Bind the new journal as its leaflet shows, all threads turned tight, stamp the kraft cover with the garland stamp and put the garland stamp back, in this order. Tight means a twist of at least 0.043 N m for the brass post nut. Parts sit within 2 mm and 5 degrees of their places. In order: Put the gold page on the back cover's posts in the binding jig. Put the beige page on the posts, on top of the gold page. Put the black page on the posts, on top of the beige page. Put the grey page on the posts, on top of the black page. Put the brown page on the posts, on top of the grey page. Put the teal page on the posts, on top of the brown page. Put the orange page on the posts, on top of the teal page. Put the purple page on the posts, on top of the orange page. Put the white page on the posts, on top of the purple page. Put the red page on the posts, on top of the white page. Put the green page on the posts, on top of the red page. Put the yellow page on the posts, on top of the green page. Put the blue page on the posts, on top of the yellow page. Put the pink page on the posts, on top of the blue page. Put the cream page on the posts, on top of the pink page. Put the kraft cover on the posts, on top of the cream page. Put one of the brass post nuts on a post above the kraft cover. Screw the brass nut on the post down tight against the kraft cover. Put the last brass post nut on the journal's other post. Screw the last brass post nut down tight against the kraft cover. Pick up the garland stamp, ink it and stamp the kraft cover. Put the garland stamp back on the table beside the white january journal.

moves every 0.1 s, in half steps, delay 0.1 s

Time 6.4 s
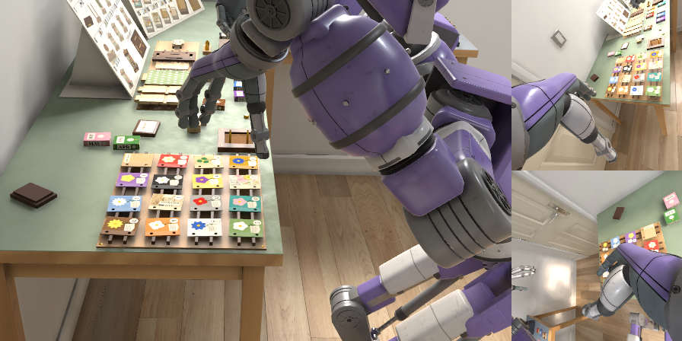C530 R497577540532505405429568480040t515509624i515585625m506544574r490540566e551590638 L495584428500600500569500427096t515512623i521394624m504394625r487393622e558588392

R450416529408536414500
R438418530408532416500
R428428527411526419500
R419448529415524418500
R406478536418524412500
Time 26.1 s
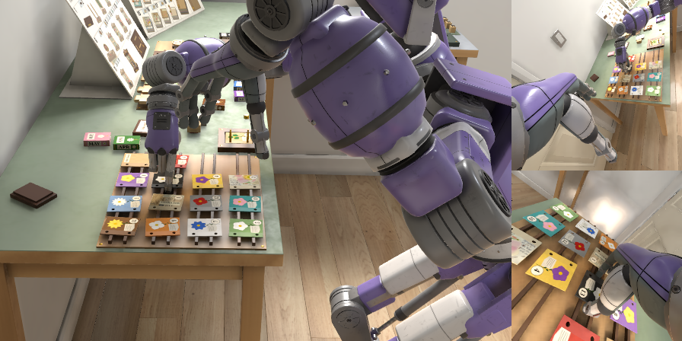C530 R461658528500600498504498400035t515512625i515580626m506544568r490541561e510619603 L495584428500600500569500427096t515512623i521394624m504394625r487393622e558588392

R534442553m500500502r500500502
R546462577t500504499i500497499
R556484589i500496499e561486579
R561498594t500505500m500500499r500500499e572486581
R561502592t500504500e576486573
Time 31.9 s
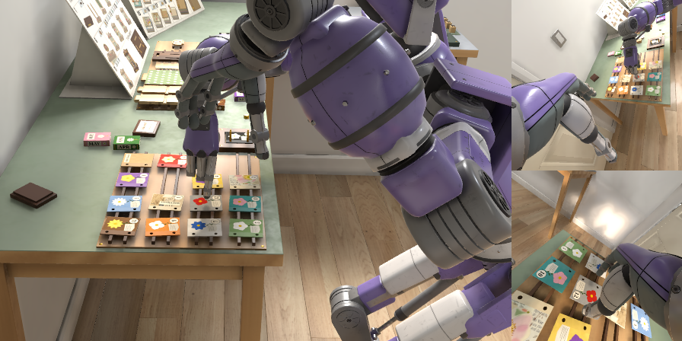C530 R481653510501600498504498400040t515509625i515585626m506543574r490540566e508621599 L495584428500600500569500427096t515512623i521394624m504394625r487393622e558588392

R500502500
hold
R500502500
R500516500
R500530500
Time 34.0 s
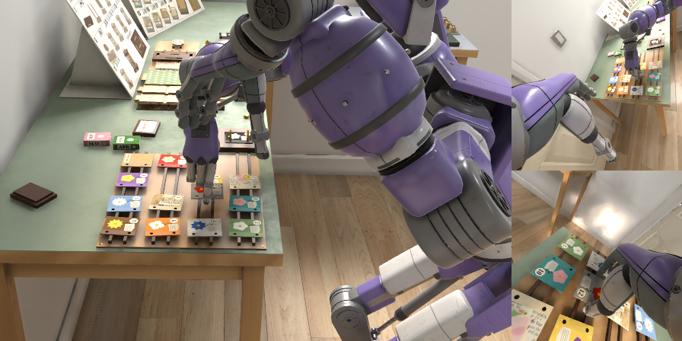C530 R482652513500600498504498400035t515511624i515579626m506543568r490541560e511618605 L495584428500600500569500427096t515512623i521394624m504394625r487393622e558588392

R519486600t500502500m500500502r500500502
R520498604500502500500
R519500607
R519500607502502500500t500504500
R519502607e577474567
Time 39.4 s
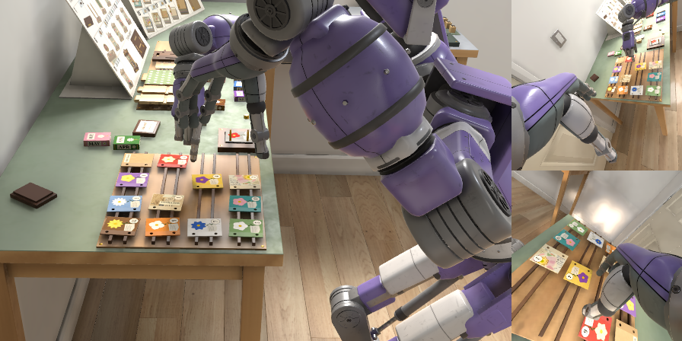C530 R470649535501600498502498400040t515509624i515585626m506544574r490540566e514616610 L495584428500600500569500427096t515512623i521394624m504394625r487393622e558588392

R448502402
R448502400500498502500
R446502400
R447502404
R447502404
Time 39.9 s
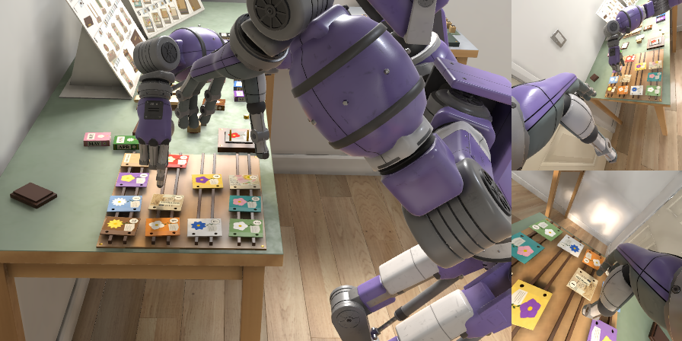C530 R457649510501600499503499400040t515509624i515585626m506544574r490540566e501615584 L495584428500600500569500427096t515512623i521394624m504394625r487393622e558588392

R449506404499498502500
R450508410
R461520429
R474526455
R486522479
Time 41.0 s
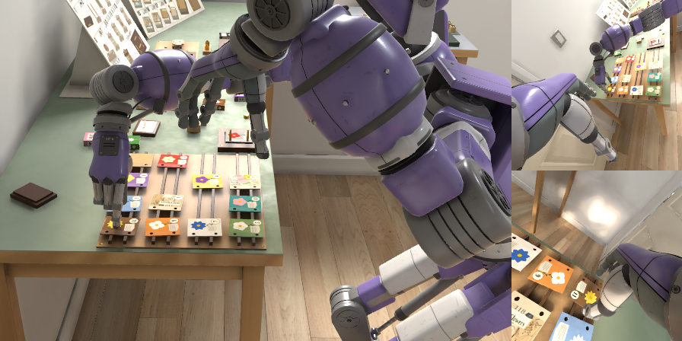C530 R444654487500600498504498400040t515509624i515585626m506544574r490540566e498612556 L495584428500600500569500427096t515512623i521394624m504394625r487393622e558588392

R500532500
R502536500
R500528500t500502500i500499500
R500518500t500504500i500497500e500502500
R500510500t500504500
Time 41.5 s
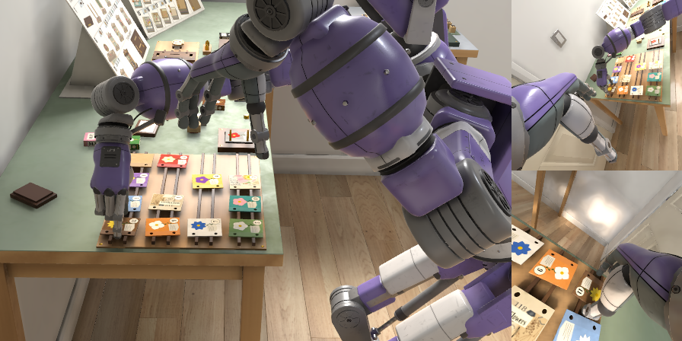C530 R444661487500600498504498400039t515510624i515585626m506544574r490540566e498615556 L495584428500600500569500427096t515512623i521394624m504394625r487393622e558588392

Ri500497500
Rt500502500
Rt500504500i500496500m500500498r500501498
Rm500500497r500500497
Rt501505500i501496500m500500497r500500497
Ri501495499m500500497r500500497
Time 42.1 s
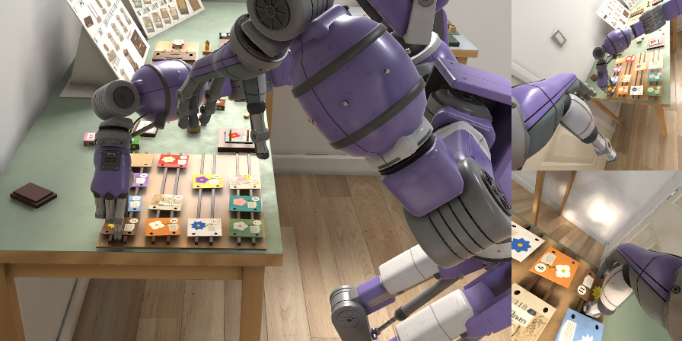C530 R444661487500600498504498400034t515513625i515581626m506544571r490540563e498615556 L495584428500600500569500427096t515512623i521394624m504394625r487393622e558588392

R500496500t501505499m500500497
R500476500m500500497r500501498
R503454505r500501498
R513438528
R528438553500498498500
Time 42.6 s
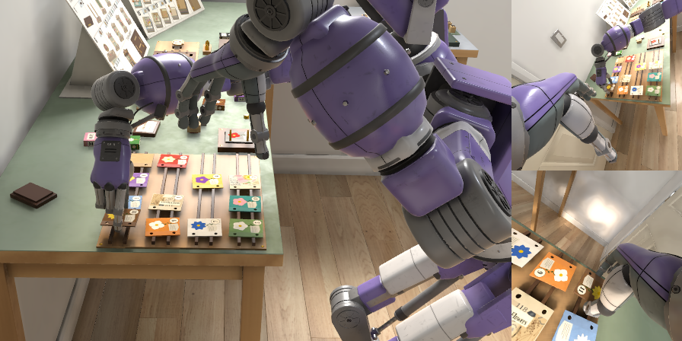C530 R445653489500600498504498400034t515513624i515581625m506544568r490542560e497612560 L495584428500600500569500427096t515512623i521394624m504394625r487393622e558588392

R541460578t500504500i500496500
R548486591500498498500r500500501e515514616
R552500598m500500501e524516618
R552502600500496498500t500505500e532514611
R551502596
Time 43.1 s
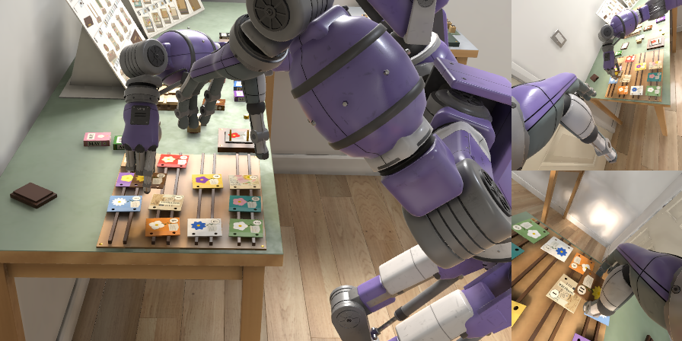C530 R457648511499600498506498400034t515513624i515581625m506544568r490542561e502615588 L495584428500600500569500427096t515512623i521394624m504394625r487393622e558588392

R552502598
R553502596501498498500
R552502598501496498500
R552500598
R552502600e567492584
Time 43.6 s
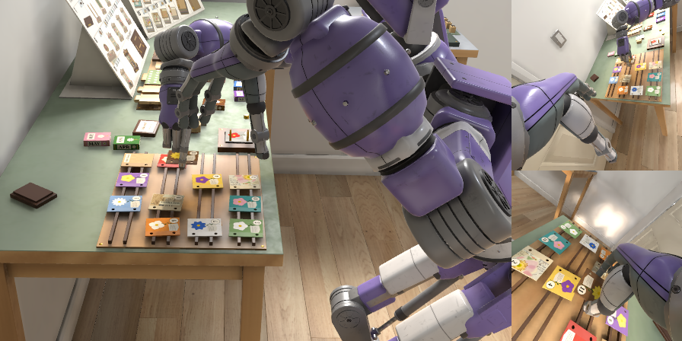C530 R470648535500600498508498400034t515514624i515581625m506544568r490542561e515617611 L495584428500600500569500427096t515512623i521394624m504394625r487393622e558588392

R552502600500498498500e570486579
R552500598500496498500
R552500598
R551500596
R552502598502498500500
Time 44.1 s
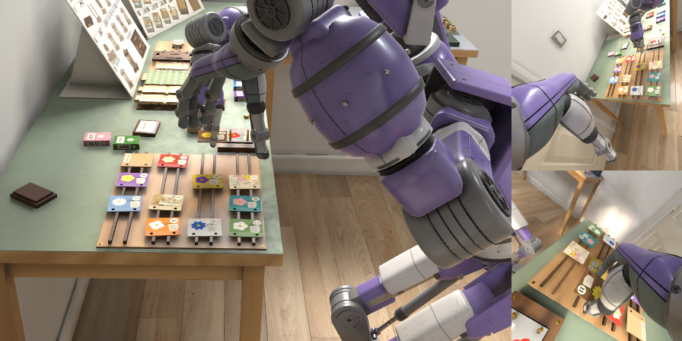C530 R484648561500600498510498400034t515514624i515581625m506544568r490542561e535613630 L495584428500600500569500427096t515512623i521394624m504394625r487393622e558588392

R551502594
R545504590500498498500
R538508575500498498500
R525518549
R512526522
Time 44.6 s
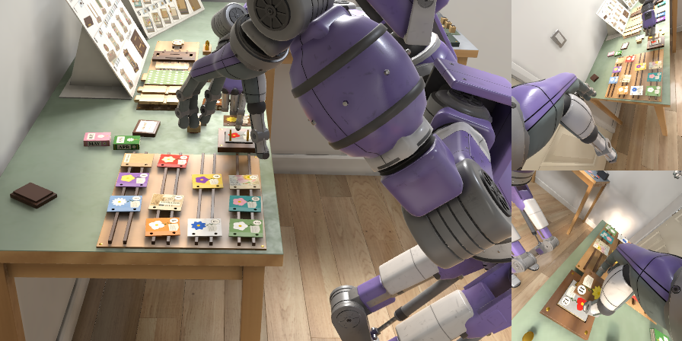C530 R495650581500600498511498401034t515514624i515581625m506544568r490542561e553606639 L495584428500600500569500427096t515512623i521394624m504394625r487393622e558588392

R503520505
hold
hold
hold
R498502500
R498506500
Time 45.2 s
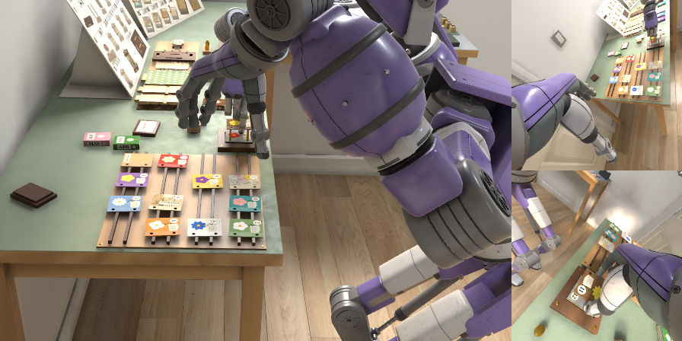C530 R495653581500600498511498401034t515514624i515581625m506544568r490542561e554606639 L495584428500600500569500427096t515512623i521394624m504394625r487393622e558588392

R498508500
R500508500
R500508500
R500510500
R500516500
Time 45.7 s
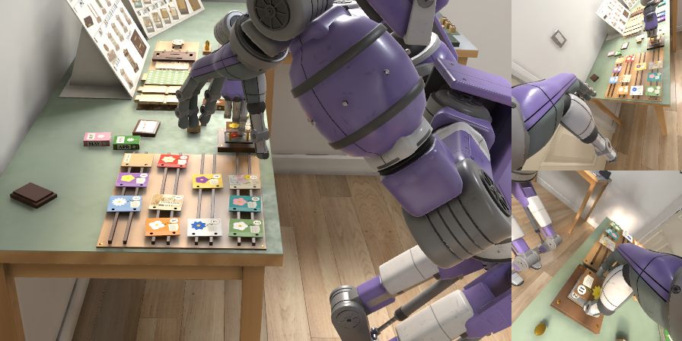C530 R495655582500600498511498401034t515514624i515581625m506544568r490542561e553607639 L495584428500600500569500427096t515512623i521394624m504394625r487393622e558588392

R500522500
R500520500
R500514500
hold
hold
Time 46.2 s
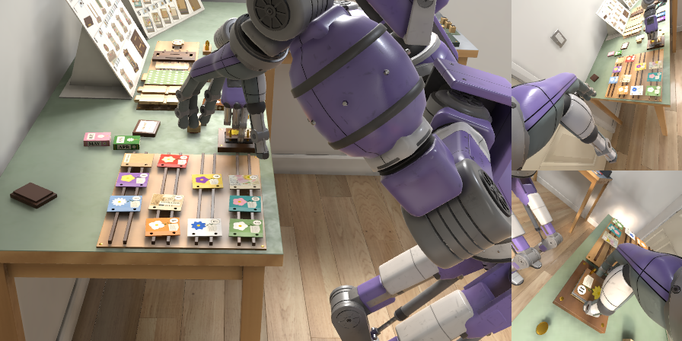C530 R495659582500600498511498401034t515514624i515581625m506544568r490542561e554608639 L495584428500600500569500427096t515512623i521394624m504394625r487393622e558588392

hold
Rt500502500i500498500
Rt500501500i500499500
Rt500499500i500501500
Rt500498500i500502500
Rt500497500i500503500
Rt500497500i500503500
Rt500497500i500501500m500500502r500499502
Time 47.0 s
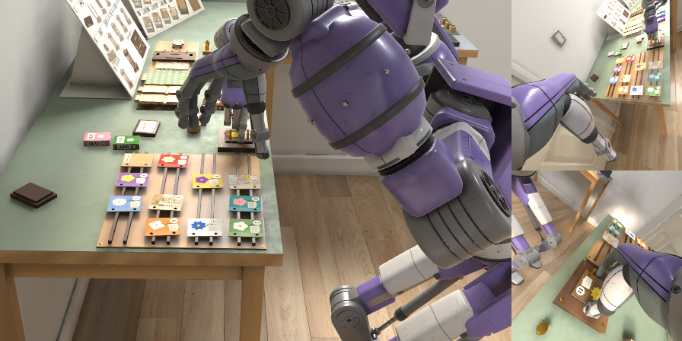C530 R495659582500600498511498401039t515511624i515585625m506544568r490542561e554608639 L495584428500600500569500427096t515512623i521394624m504394625r487393622e558588392

Rm500500504r500499503
R500482498m500500504r500499504
R500450494500502500500m500500503
R503436470m500500502r500500502e489484499
R506454434500502500500
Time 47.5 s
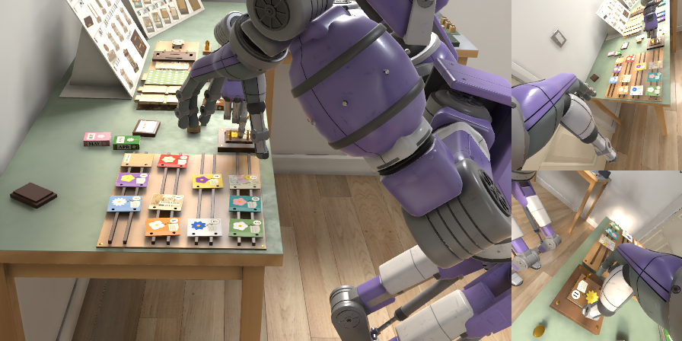C530 R495651579500600498510498401040t515509624i515585625m506544573r490540565e553606639 L495584428500600500569500427096t515512623i521394624m504394625r487393622e558588392

R507478405500502500500m500500501r500500501
R508494393
R510500392500502500500
R511504390500504500500
R509502390
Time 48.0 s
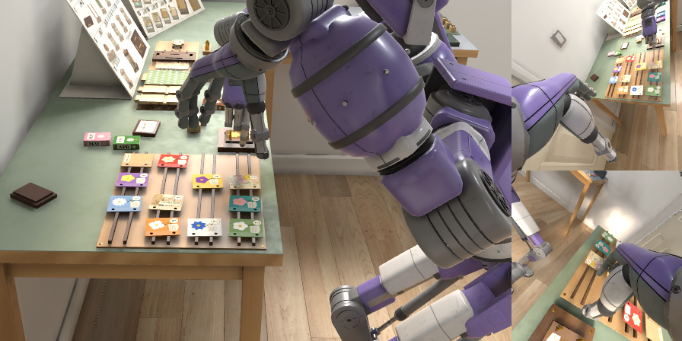C530 R497649553500600499508499400041t515509624i515585625m506544574r490540566e539612632 L495584428500600500569500427096t515512623i521394624m504394625r487393622e558588392

R507502391498502500500
R509502388498502500500e428524444
R511502390498504500500e427516434
R509504390
R510506392498502500500
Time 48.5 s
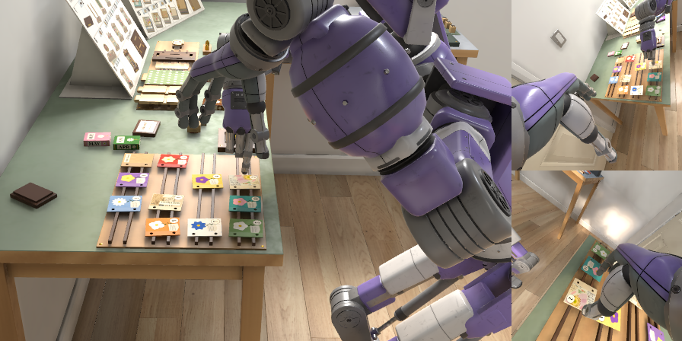C530 R499649525500600499506499400041t515509624i515585625m506544574r490540566e520618617 L495584428500600500569500427096t515512623i521394624m504394625r487393622e558588392

R508514409498502500500
R505524437
R503526462
hold
R501504498
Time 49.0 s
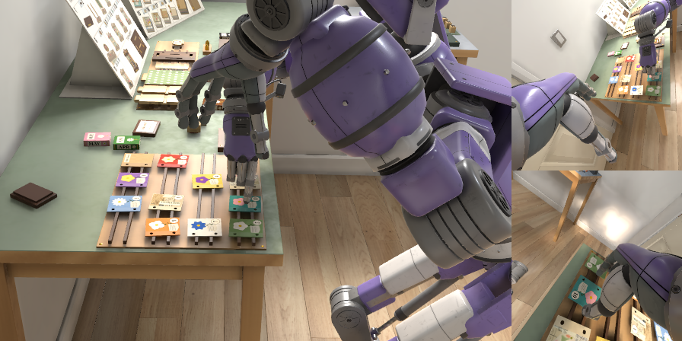C530 R500654510500600498505498400041t515509624i515585625m506544574r490540566e513623605 L495584428500600500569500427096t515512623i521394624m504394625r487393622e558588392

hold
hold
R498516500
R498532500
R500536500
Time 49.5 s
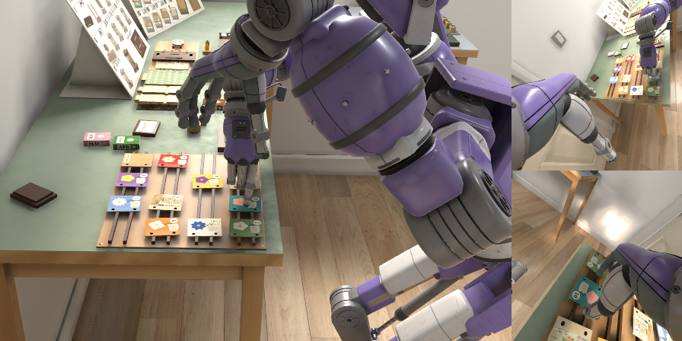C530 R500657510500600498505498400041t515509624i515585625m506544574r490540566e513625605 L495584428500600500569500427096t515512623i521394624m504394625r487393622e558588392

R500530500t500503500i500497500
R500518500t500502500i500498500
R500510500t500505500i500495500m500500498r500500498
Rt500503500i500497500m500500501r500500501
Rt500504500i500496500m500500499r500500499
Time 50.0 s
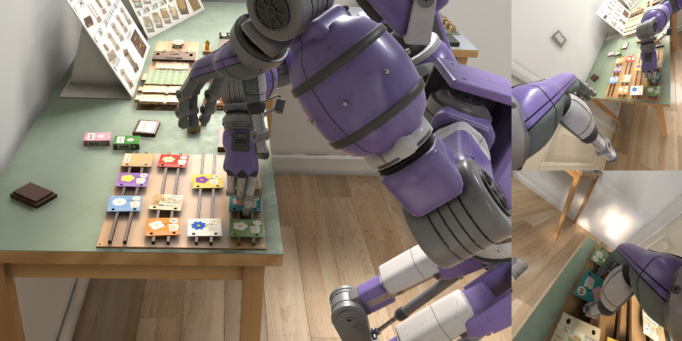C530 R500661510500600498505498400036t515512624i515581625m506544574r490540566e515627605 L495584428500600500569500427096t515512623i521394624m504394625r487393622e558588392

Rt500505500i500495500m500500497r500500498
hold
Rt500506500i500495500m500500497r500500497
Rm500500497r500500497
R500498500
R500478502r500501498
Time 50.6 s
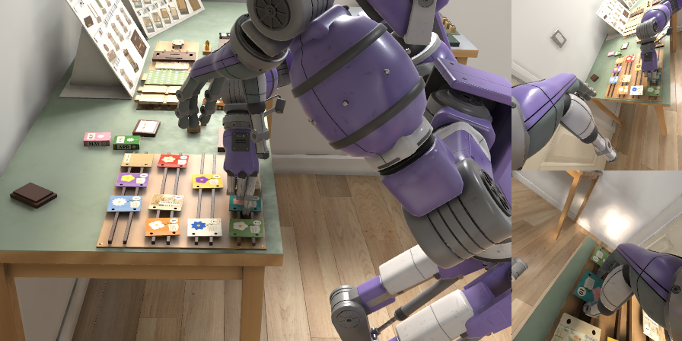C530 R500661510500600498505498400035t515512625i515579626m506544569r490540561e514627605 L495584428500600500569500427096t515512623i521394624m504394625r487393622e558588392

R500454506t501504500i501497500r500501500e491472504
R497438530t501503500m500500501e500460523
R495440555t500503500i500498500m500500502r500500502
R494460582
R492484597i500497499
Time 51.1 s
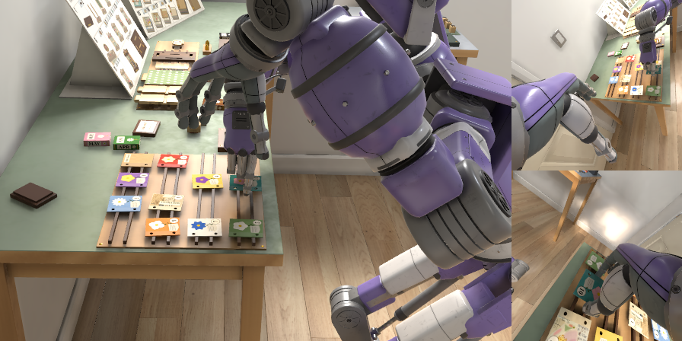C530 R500649518500600498505498400035t515512625i515580626m506544569r490541562e517619614 L495584428500600500569500427096t515512623i521394624m504394625r487393622e558588392

R490500606502498500500
R492502605t500504500i501496500
R492500605t500505499i500495500m500500499r500500499
R490500608500498498500t500506499
R490500606m500500498r500500498e567468545
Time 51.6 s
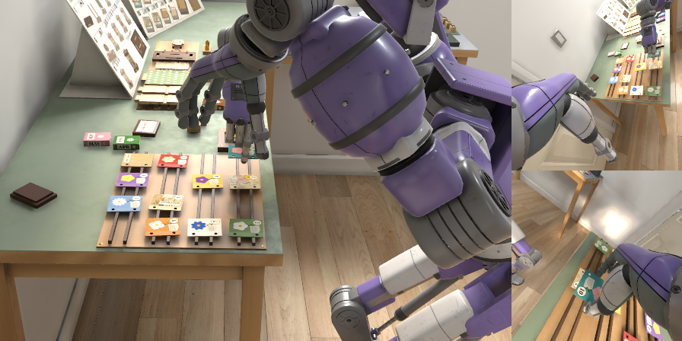C530 R498648545500600498506498400034t515512624i515580625m506544570r490541562e536614630 L495584428500600500569500427096t515512623i521394624m504394625r487393622e558588392

R490502606t500504500r500500499e569464542
R492500607t500503500i501497500
R491502603502498500500t500502500m500500501r500500501
R491504595i501498500m500500502r500500502
R492510582i500498500m500500503
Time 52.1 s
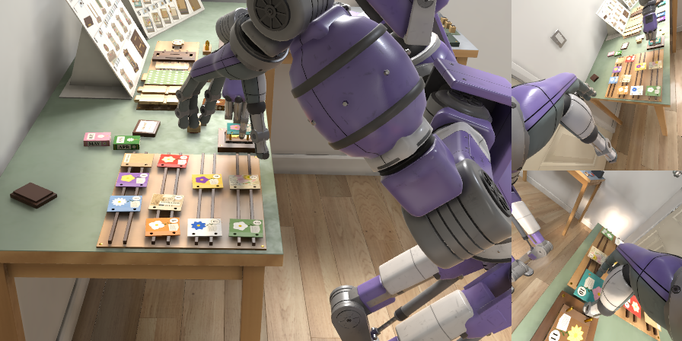C530 R496649572500600497507497400035t515512624i515580626m506544569r490541561e551606638 L495584428500600500569500427096t515512623i521394624m504394625r487393622e558588392

R496520550t500503500i500497500
R498524525t500504500i500496500
R500518506m500500499
Rr500500499
R500502500
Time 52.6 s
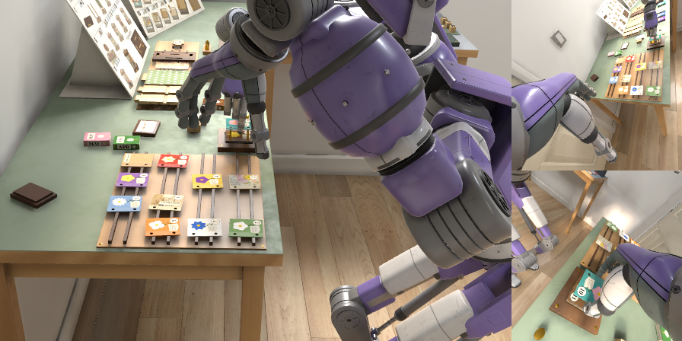C530 R495653581500600498507498400035t515512624i515580626m506544570r490541562e554605639 L495584428500600500569500427096t515512623i521394624m504394625r487393622e558588392

hold
Rt500503500i500497500
R500502500r500500501
R500504500
R500506500m500500501
R500508500
R500508500
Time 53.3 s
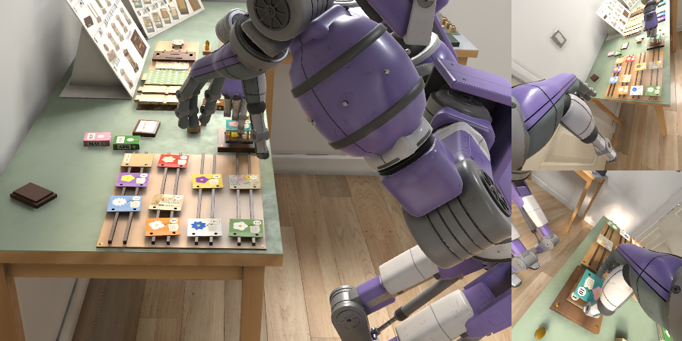C530 R495654581500600498507498400035t515512624i515580626m506544570r490541562e554606639 L495584428500600500569500427096t515512623i521394624m504394625r487393622e558588392

R500510500
R500516500
R500522500
R500520500
R500514500
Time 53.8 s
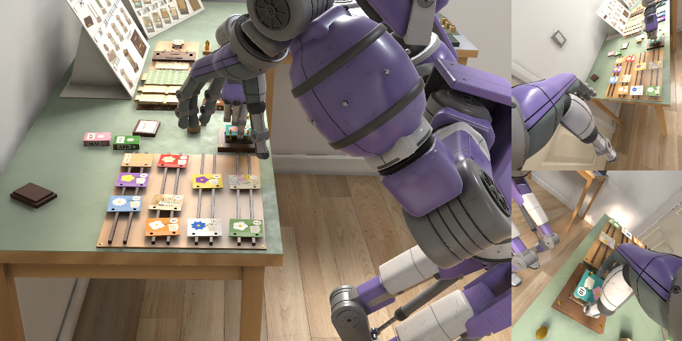C530 R495658581500600498507498400035t515512624i515580626m506544571r490541562e554607639 L495584428500600500569500427096t515512623i521394624m504394625r487393622e558588392

R500508500
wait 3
Rt501502500i500498500
Rt500501500i500499500
Rt500499500i500501500
Rt500498500i500501500
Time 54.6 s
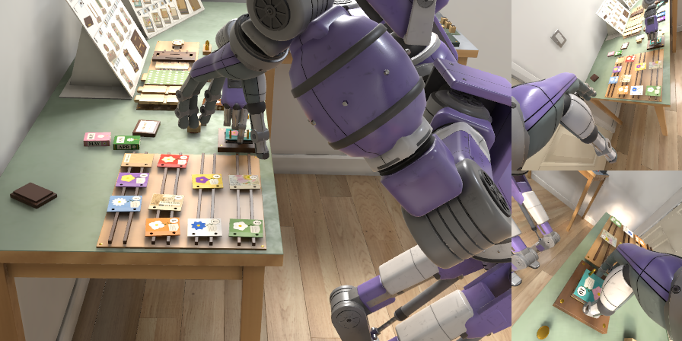C530 R495659581500600498507498400035t515512624i515581626m506544571r490541562e554607639 L495584428500600500569500427096t515512623i521394624m504394625r487393622e558588392

Rt500498500i500502500
Rt500497500i500503500
Rt500497500i500503500
hold
R500494500t500499500i500502500
R499464496i500501500m500500502r500499502
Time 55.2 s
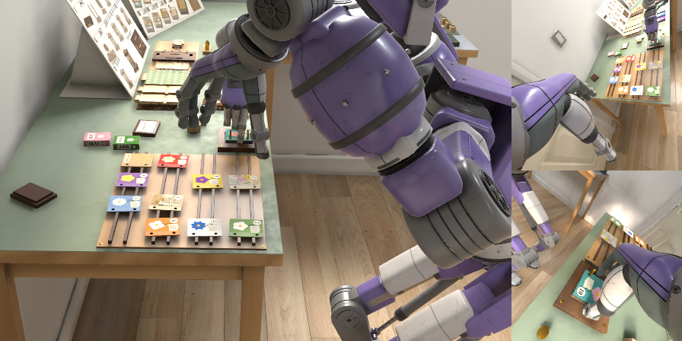C530 R495659581500600498507498400041t515508624i515584626m506544571r490541562e554607639 L495584428500600500569500427096t515512623i521394624m504394625r487393622e558588392

R495434487500502500500t500501500m500500503r500499503
R484442453t500501500
R472468416e436524475
R465490393m500500501r500500501e416534462
R462498392e414528456
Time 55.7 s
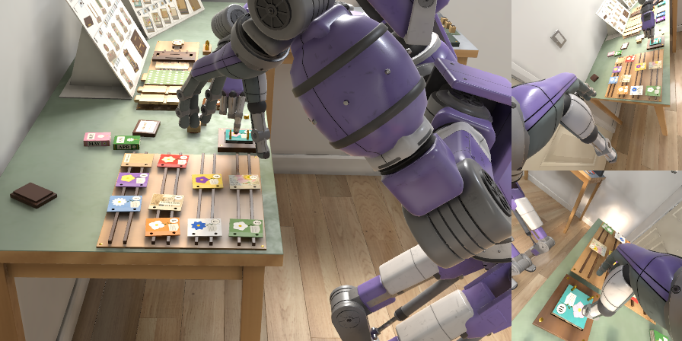C530 R491648570500600498507498400041t515508624i515585626m506544574r490540565e543610635 L495584428500600500569500427096t515512623i521394624m504394625r487393622e558588392

R464502390e414530447
R464502391
R464502390
R464502391499502502500
R465502393
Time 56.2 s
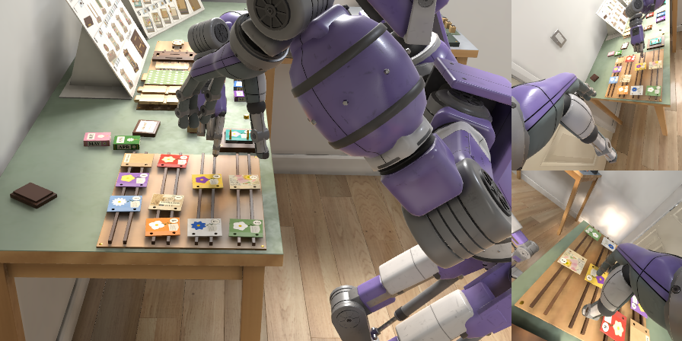C530 R481649542501600498507498400041t515508624i515585626m506544574r490540566e521617618 L495584428500600500569500427096t515512623i521394624m504394625r487393622e558588392

R464502391e432506418
R464502391e437500415
R464502390e442498410
R462502392500502500500
R462502392
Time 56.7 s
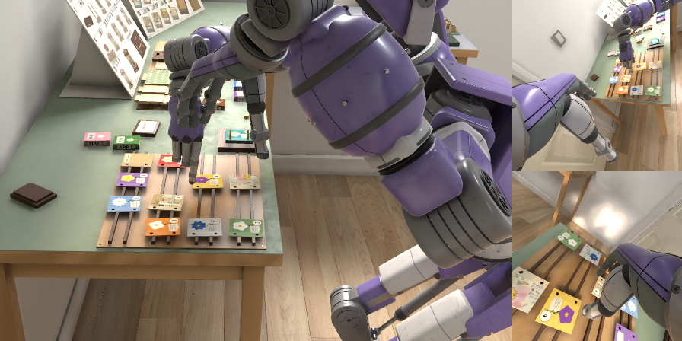C530 R472649514501600498506498400041t515508624i515585626m506544574r490540566e505617596 L495584428500600500569500427096t515512623i521394624m504394625r487393622e558588392

R463504394499502502500
R467510401
R473520420
R482528447
R490522476
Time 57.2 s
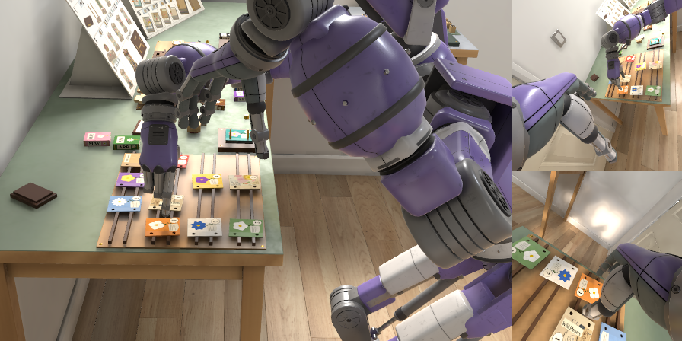C530 R464652490501600498505498400041t515509624i515585626m506544574r490540566e499618574 L495584428500600500569500427096t515512623i521394624m504394625r487393622e558588392

R496508493
hold
hold
R500516502
R500532502
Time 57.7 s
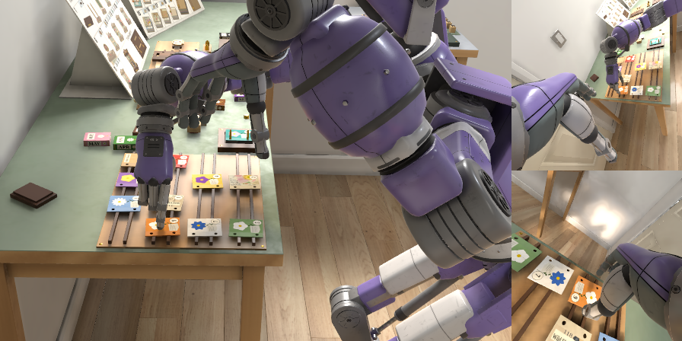C530 R463654487500600498505498400041t515509624i515585626m506544574r490540566e499619573 L495584428500600500569500427096t515512623i521394624m504394625r487393622e558588392

R500538502e505512503
R500528500t500502500i500499500
R500518500t500504500i500497500
R500510500t500504500
Rt500503500i500497500
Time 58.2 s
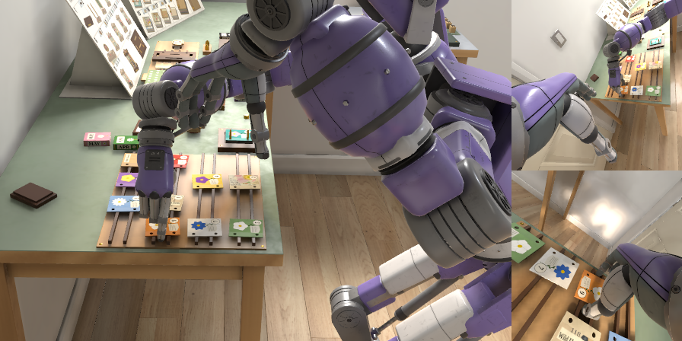C530 R463661488500600498505498400037t515511624i515583626m506544574r490540566e500621573 L495584428500600500569500427096t515512623i521394624m504394625r487393622e558588392

R500502500
Rt500504500i500496500m500500497r500500498
Rr500500497
Rt501505500m500500497r500500497
Rt501506499i501496499m500500497r500500497
R500496500m500500497
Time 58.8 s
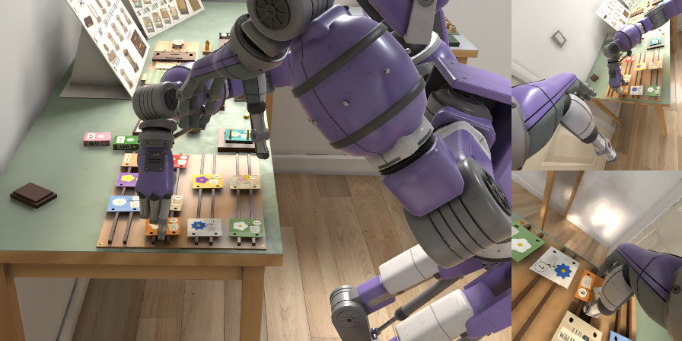C530 R463661488500600498505498400035t515513625i515581626m506544571r490540563e500621573 L495584428500600500569500427096t515512623i521394624m504394625r487393622e558588392

R500476500i500495500m500500497r500501498
R501450506t500505500
R510436531500502500500i500494500r500501499
R520440561
R529462588
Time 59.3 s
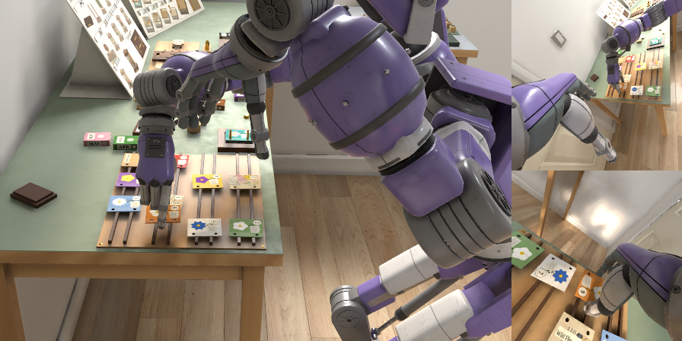C530 R465652491500600498504498400034t515513624i515581626m506544568r490541560e500617579 L495584428500600500569500427096t515512623i521394624m504394625r487393622e558588392

R534484601500502498500e528498600
R535500607t500505500i501496500
R535502607501502498500t500504500i501497500
R536502609m500500501r500500501
R535500605500502500500
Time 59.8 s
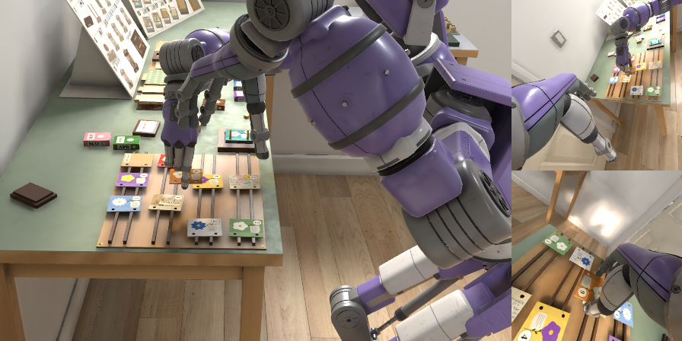C530 R473648517500600498502498400034t515513624i515581626m506544568r490541560e510618604 L495584428500600500569500427096t515512623i521394624m504394625r487393622e558588392

R535502607t500505499i500495499
R535502607501502498500r500500499e571486583
R536500609501502498500t500506500m500500499e576480580
R535500607t500505500e578478573
R535502607500502498500i500496500e583480566
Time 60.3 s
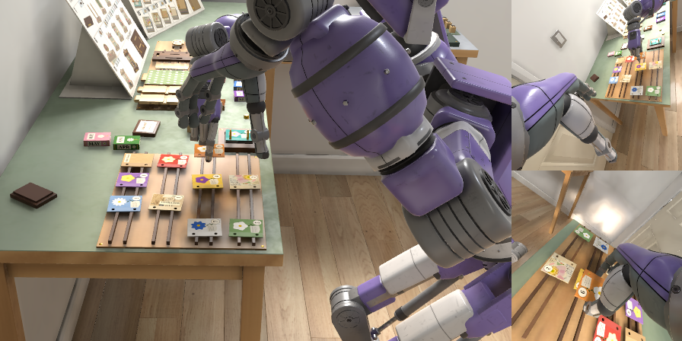C530 R483648545499600498500498400034t515513624i515581625m506544568r490541560e529615626 L495584428500600500569500427096t515512623i521394624m504394625r487393622e558588392

R533500607t500504500i500497500m500500501r500500501e585472559
R536500609502502500500
R535502607502502500500t500503500
R533504597t500504500i501496500m500500501
R527508582500502498500
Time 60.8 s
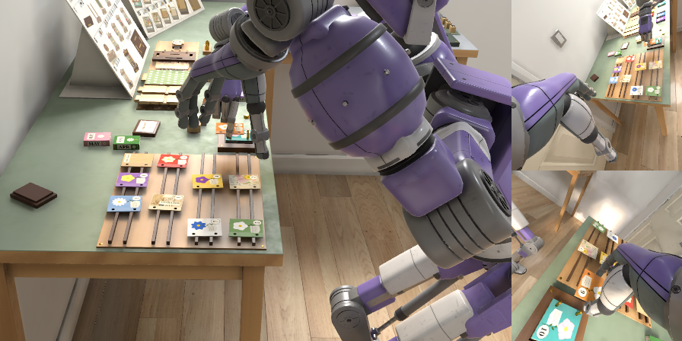C530 R492648572499600498498498400034t515513625i515581625m506544569r490541561e551606638 L495584428500600500569500427096t515512623i521394624m504394625r487393622e558588392

R516518554t500505499i501495500m500500499
R507526527r500500499
R502520508
Rt500505500
hold
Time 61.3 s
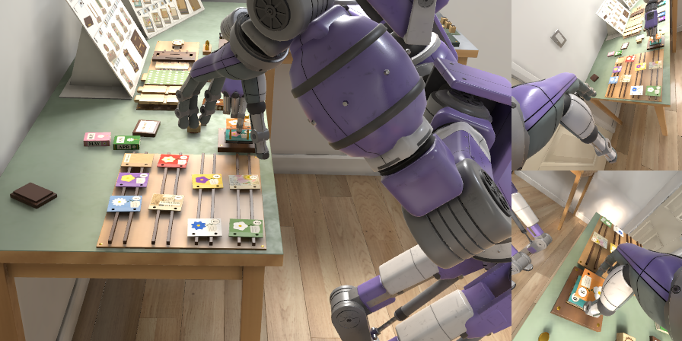C530 R495653581500600498498498400034t515514624i516581625m506544568r490541560e557604640 L495584428500600500569500427096t515512623i521394624m504394625r487393622e558588392

Ri500495500
R500500500
R498504500
R498506500500502500500
R498508500
R500508500
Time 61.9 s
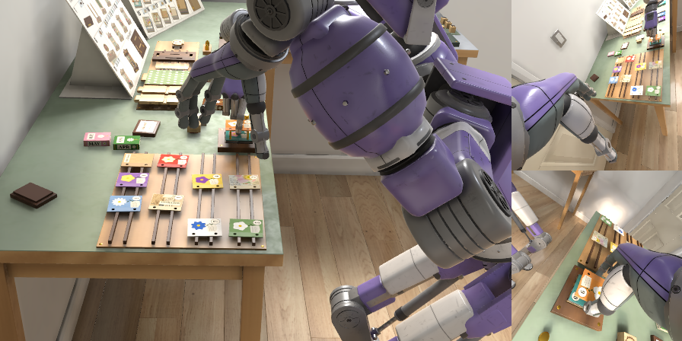C530 R495654581500600498497498400034t515514624i515581626m506544568r490541560e557604640 L495584428500600500569500427096t515512623i521394624m504394625r487393622e558588392

R500510500
R502510500
R500516500
R500520500
R500520500
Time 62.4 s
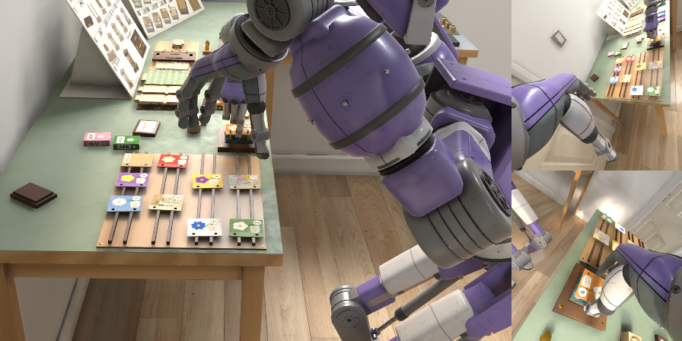C530 R495657581500600498497498400034t515514624i515581626m506544568r490541560e557605640 L495584428500600500569500427096t515512623i521394624m504394625r487393622e558588392

R500514502
hold
R500502500
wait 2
Rt500502500i500498500
Rt501500500i500501500
Rt500499500
